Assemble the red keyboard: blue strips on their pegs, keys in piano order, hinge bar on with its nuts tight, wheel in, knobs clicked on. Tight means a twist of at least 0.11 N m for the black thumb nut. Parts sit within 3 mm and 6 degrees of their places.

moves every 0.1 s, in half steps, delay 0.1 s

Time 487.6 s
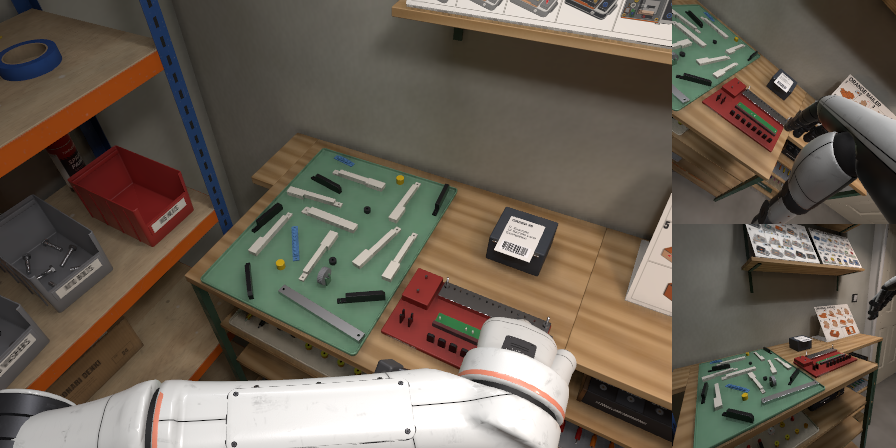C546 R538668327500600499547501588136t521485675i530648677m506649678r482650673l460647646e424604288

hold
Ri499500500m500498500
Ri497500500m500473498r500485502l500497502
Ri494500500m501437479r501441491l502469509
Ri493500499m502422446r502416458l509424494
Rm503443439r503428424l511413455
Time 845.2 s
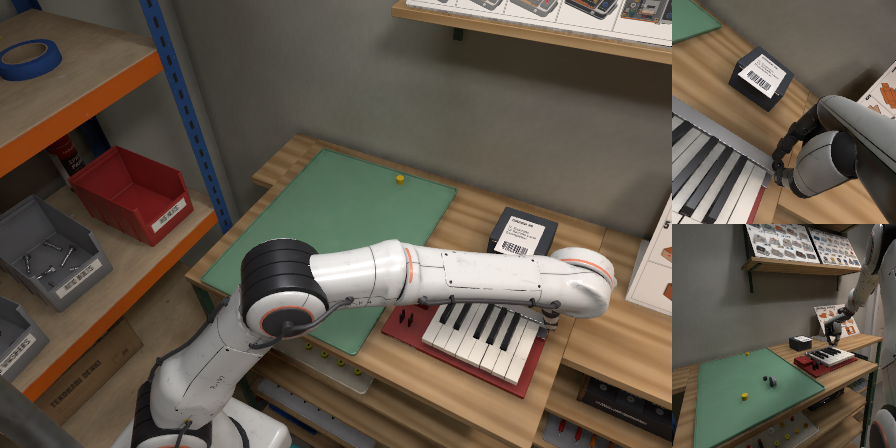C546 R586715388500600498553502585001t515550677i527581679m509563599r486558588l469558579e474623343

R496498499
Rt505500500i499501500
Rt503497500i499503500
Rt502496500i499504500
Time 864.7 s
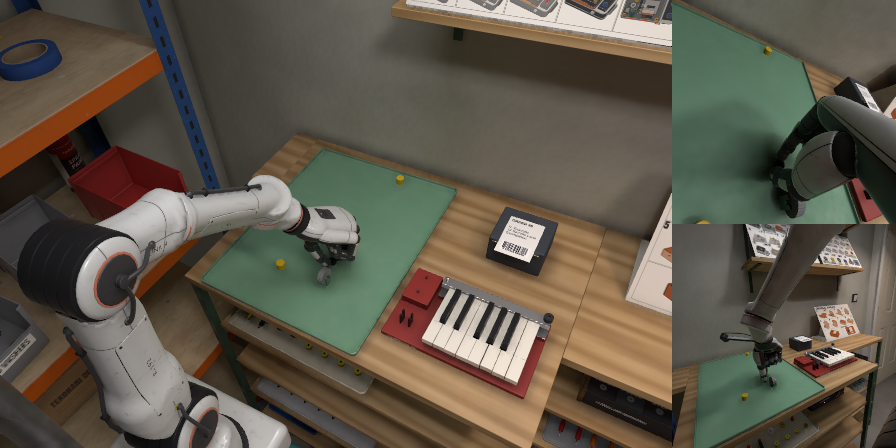C546 R480723440498600499588503548001t521550676i523583678m509562592r486558581l469559574e421604339

R505444495500498498500m500501497r499502498
R523424487500494498500
R544422480500490500500
R567440471500484502500
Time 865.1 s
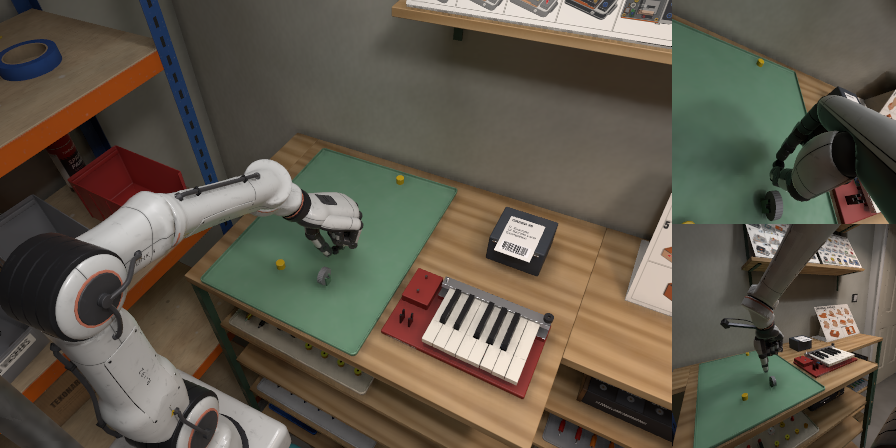C546 R485709438499600499586502551002t521550676i523583678m509563589r485560580l469559572e417604332

R582462465500478500500
R588478465500476500500
R586488465500478498500
R584496465500480498500
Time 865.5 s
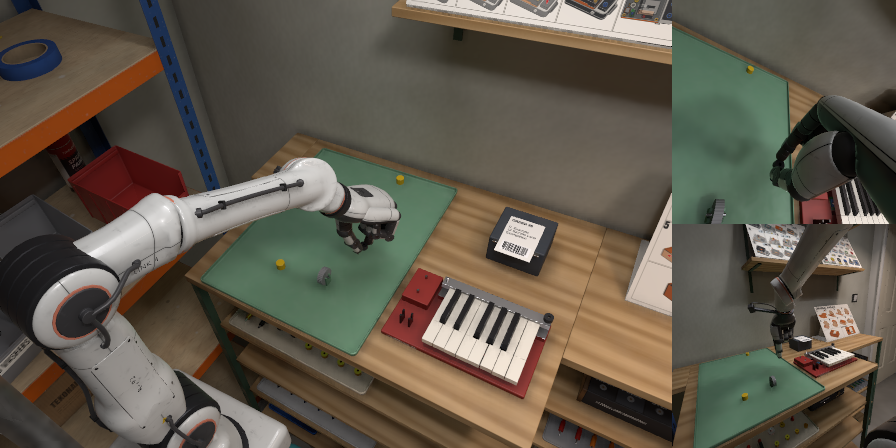C546 R503703431498600499576503565002t521550676i523583678m509563589r485560580l469559572e417604333

R584498463500480498500
R586498463500478498500t500508498m500501500r500501499
R590500462499478496500
R592504462499478496500
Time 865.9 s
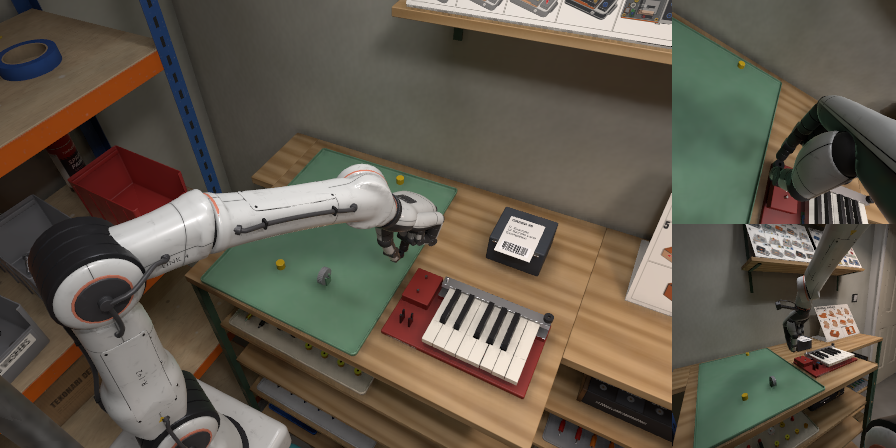C546 R522703423499600498564503577002t521550676i523583678m509564589r486560580l469559572e426604340

R590508462500480498500
R586514463500482498500
R559524474500490498500
R530528486
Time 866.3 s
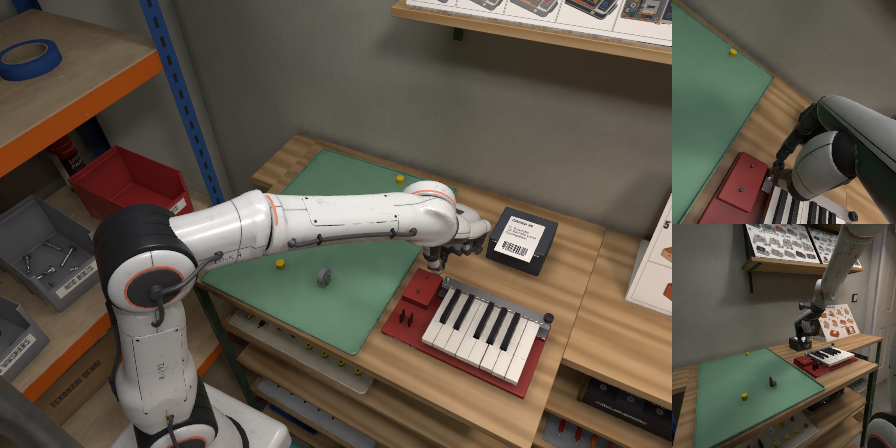C546 R541708416499600497554503584002t520550676i523583678m509564589r486561579l469559572e439606345

R507518495
hold
hold
hold
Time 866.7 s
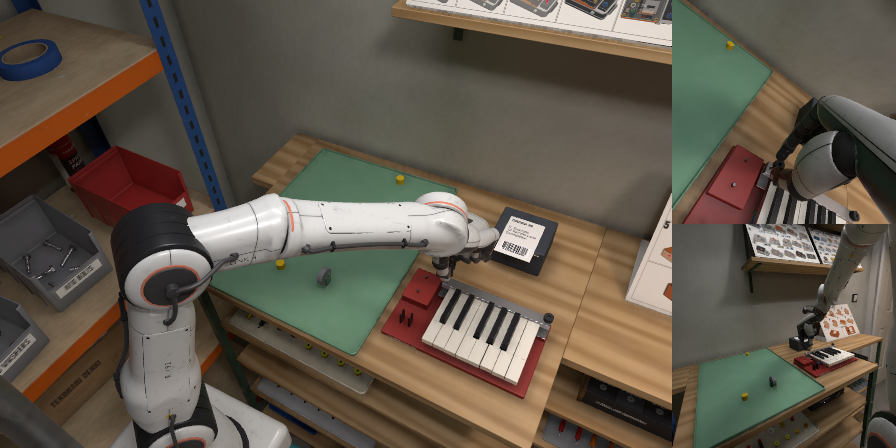C546 R541709415499600497554503584002t520550676i523583678m509564589r486561579l469559572e441607345

hold
hold
Rt500508498i501491497
R498498500
hold
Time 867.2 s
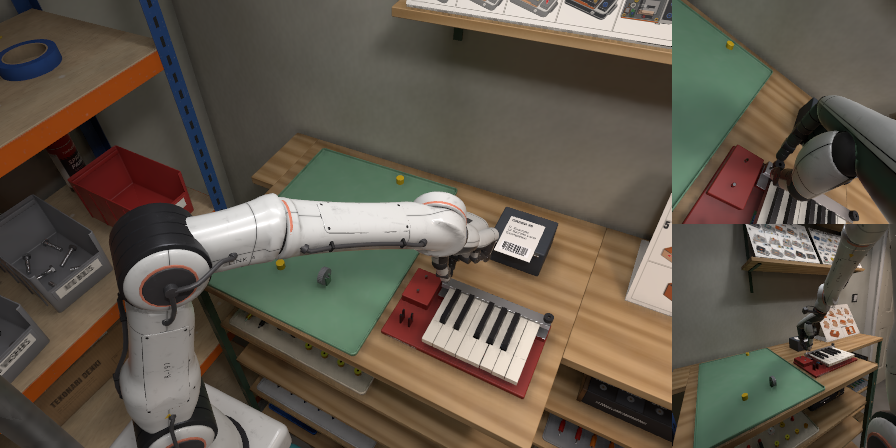C546 R541709415500600497554502584002t520550676i523583678m509564589r486561579l469559572e440607345

hold
hold
R498500500
R498504500500498500500
R500510500
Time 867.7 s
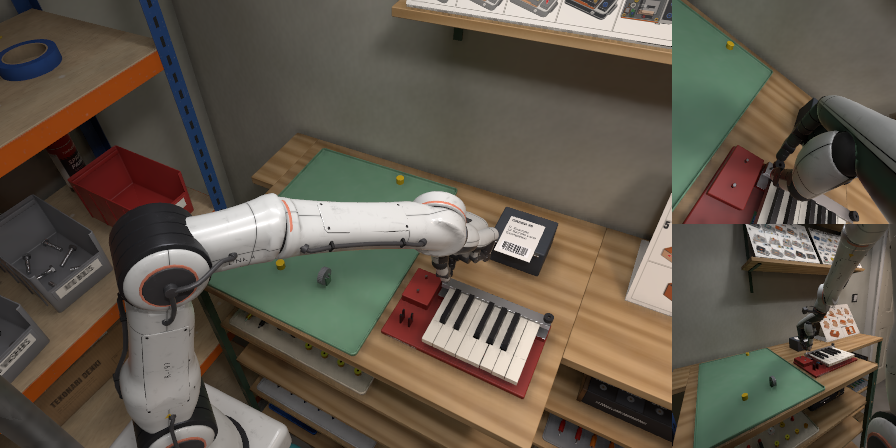C546 R541710416500600497554502584002t520549676i523583678m509564589r486561579l469559572e441607345

R500510498498500500500
R500510498
R498510500
R498510500
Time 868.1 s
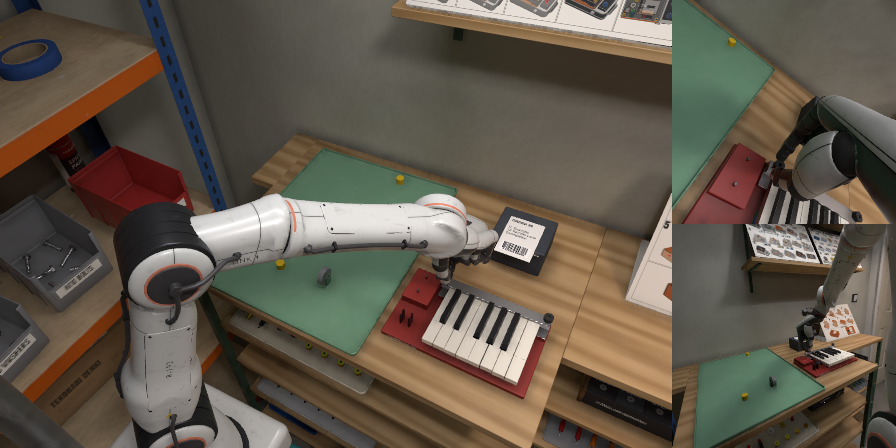C546 R542712416499600496554503584002t520549676i523583678m509564589r486561579l469559572e442607346

R498510498
R500510498
R498498498
hold
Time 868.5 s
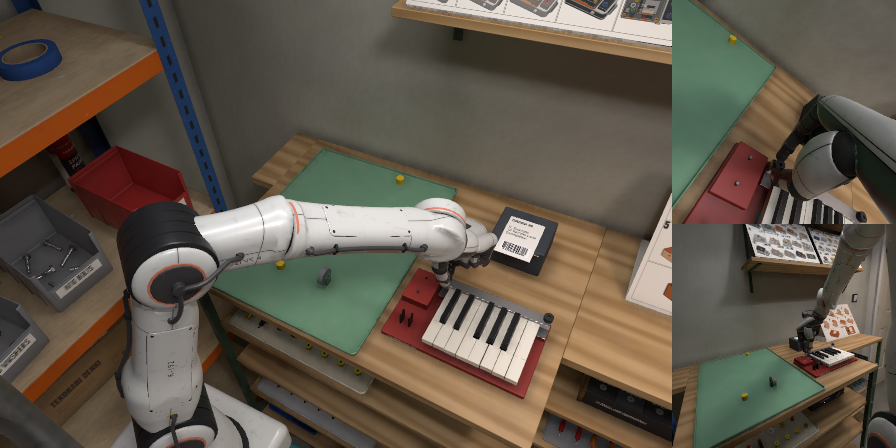C546 R541714416500600496554503584002t519549676i523582678m509564589r486561579l469559572e442607346

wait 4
Rt502511497i502490497r500500501
Rt501502499i501499499m500500502r500499502l500499502
Rt499495500i500505500m500500504r500499503l500499503
Rt497496500i503504500m500499504r500499503
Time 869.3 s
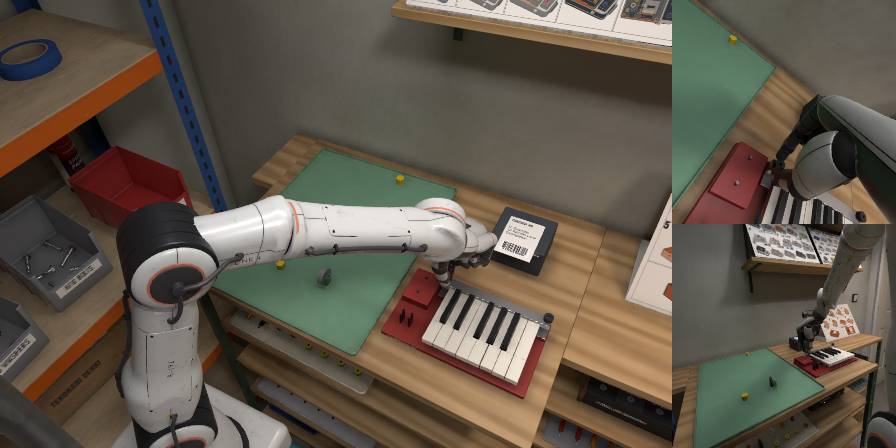C546 R541714415500600496554503584003t519549676i524584678m509564590r486560581l469558573e442607346

R500498500t491499500i508501500m500499504r500500503l501500503
Rt487505500i512495500
Rt487508500i511492500m500500503r500500502l501500502
Rt493509500i506492500r500499502
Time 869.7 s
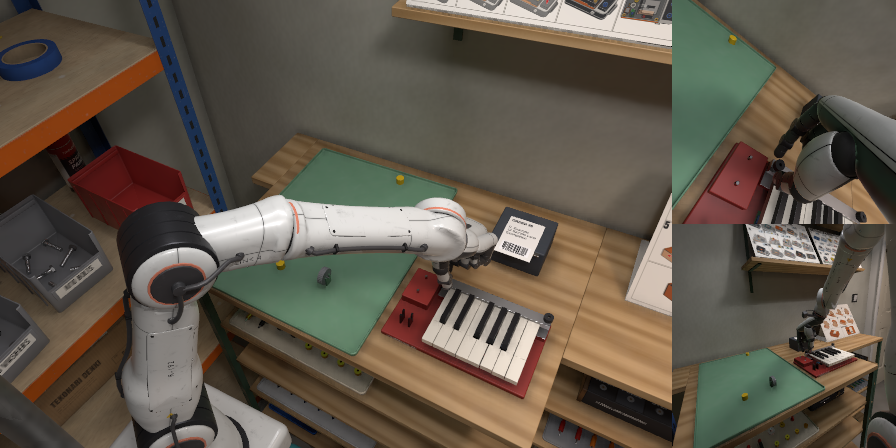C546 R541714416499600496554503584003t508549676i534584678m509563595r486559584l469558577e442607346

Rt502509500i500492499m500500502l501499502
Rt508510499i495490497
Rt510509499i494490497m500500501r500500501
Rt510505499i496495498
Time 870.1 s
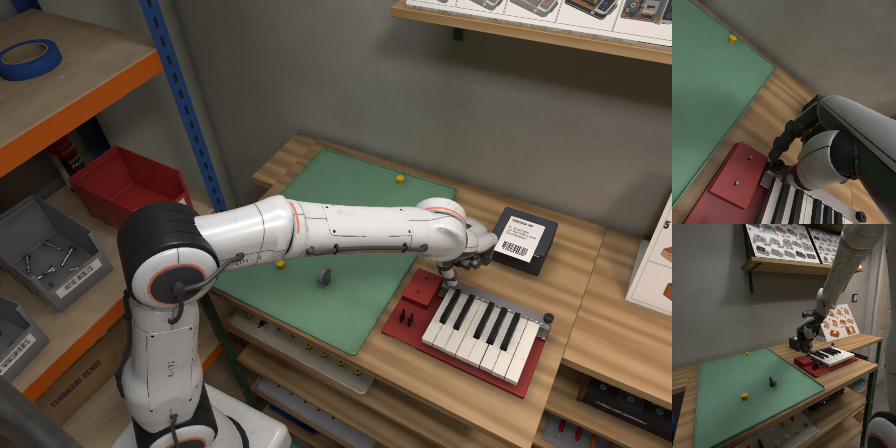C546 R542714415499600496554503584000t507557676i534575677m509563597r486558587l470557579e442607346

Ri497495498m500500501r500500501
Rt511505499i496495498
Rt511505498i495495497l500500501
Rt512506498i494495497
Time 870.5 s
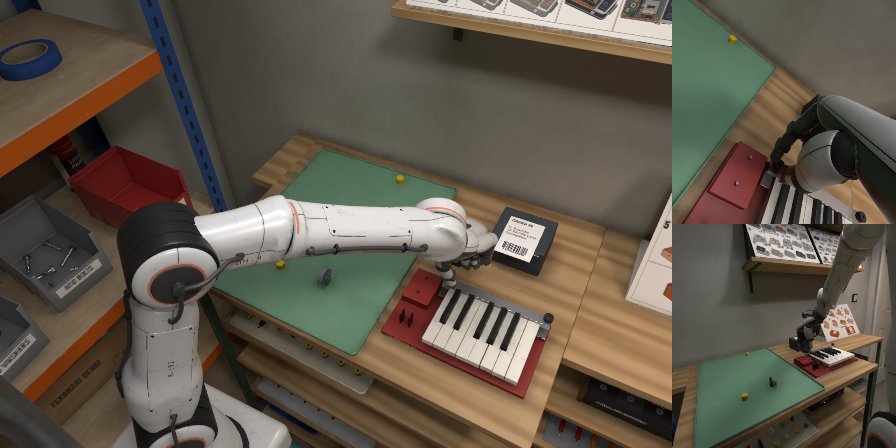C546 R541713416499600496554503584000t509554676i531578678m509563598r486558587l470557579e442607346

Rt513508497i495494496m500500501
Rt513509497i496492497
Ri497491497
Rt509511496
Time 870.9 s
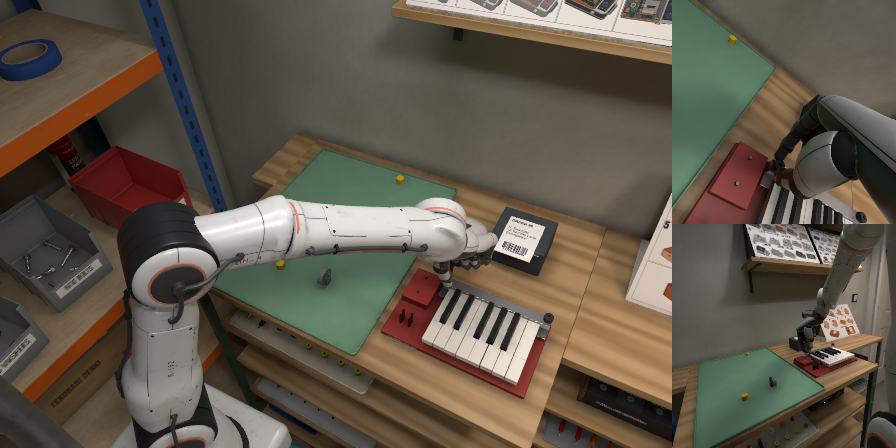C546 R541714416499600496554503584001t516550677i525582678m509563599r486558588l469557580e442607346

Rt503498500i498502500
Rt501496500i499505500
Rt499496500i500505500r500500501
Rt494498500i506502500
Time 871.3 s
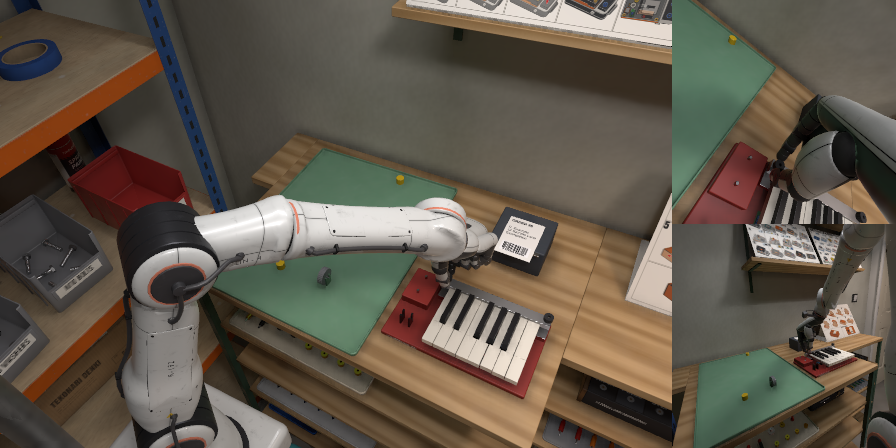C546 R542714416499600496554503584007t520546677i522586678m509563599r486558588l469557580e442607346

Rt488503500i512497500
Rt485508500i514493500
Rt489510500i509492500
Rt498509499i503492499
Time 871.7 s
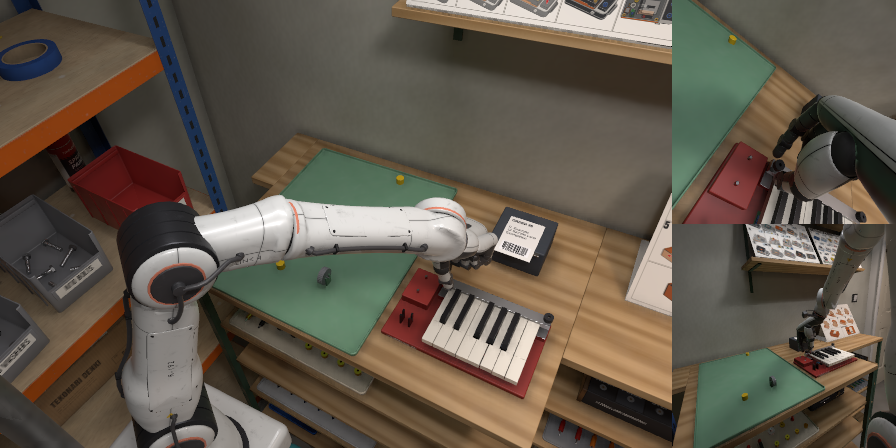C546 R541713416499600496554503584001t506550677i536582678m509563599r486558588l469557580e442607346

Rt506510499i496490498
Rt510510499i494489497
Rt510506500i495494498
hold
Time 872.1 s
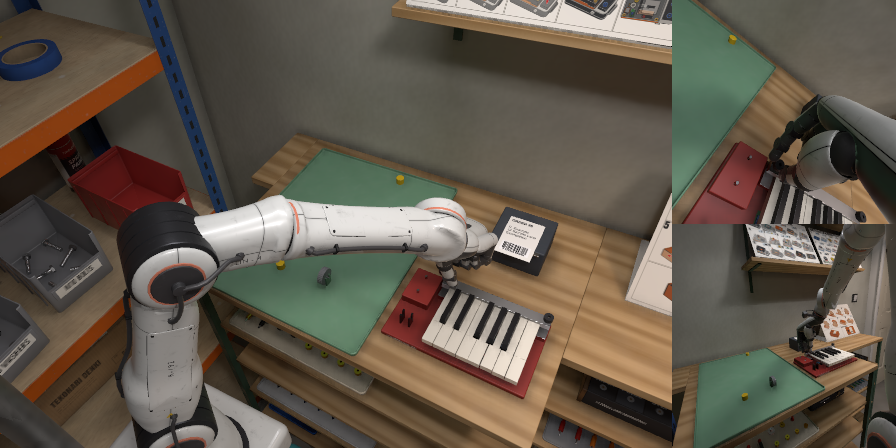C546 R541713416499600496554503584000t506556677i534576678m509563599r486558588l469557580e442607346

Rt511505499i497495498
Rt512505498i496495497
Rt513506498i495495497
Rt513507497i495494496
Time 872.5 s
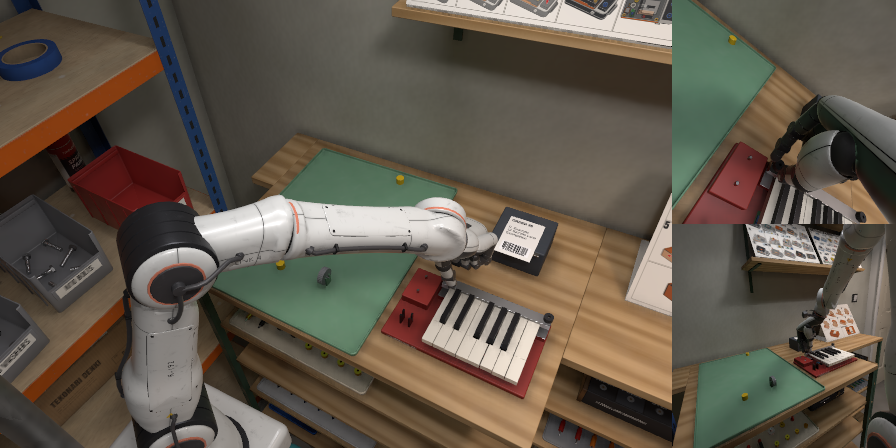C546 R541714416499600496554503584000t510553677i530579678m509563599r486558588l469557580e442607346

Rt513508497i495493497
Ri496492497
Rt510511497
Rt504499500i498501500
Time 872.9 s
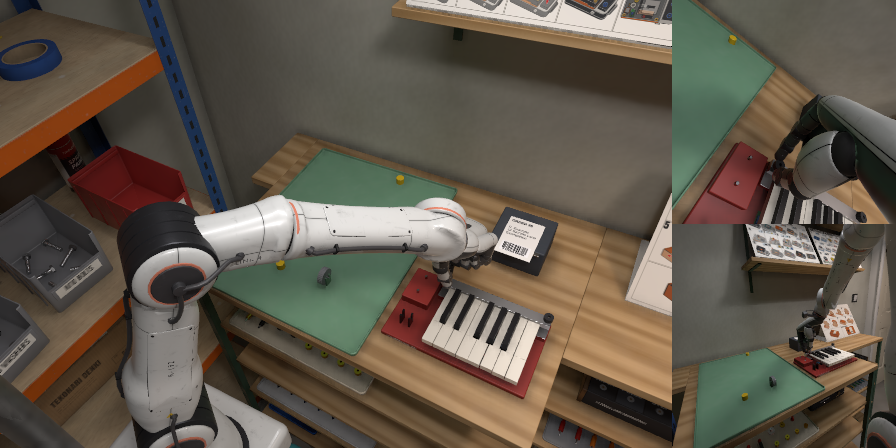C546 R541714416499600496554503584002t518550677i524582678m509563599r486558588l469557580e442607346

Rt502496500i498504500
Rt501496499i499505499
Rt496498499i503503499
Rt490501500i509500500
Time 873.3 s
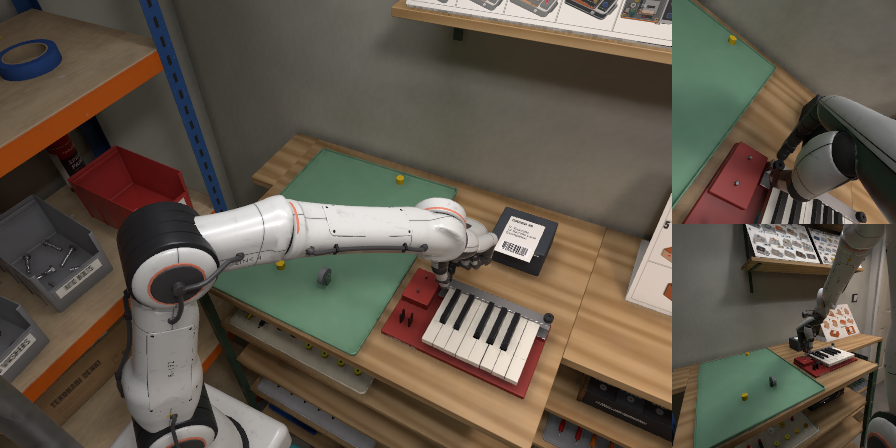C546 R542714416499600496554503584007t520546676i522586677m509563599r486558588l469557580e442607346

Rt485506500i513495500
Rt487509500i512492500
Rt494509500i506491500
Rt503510500i499491499
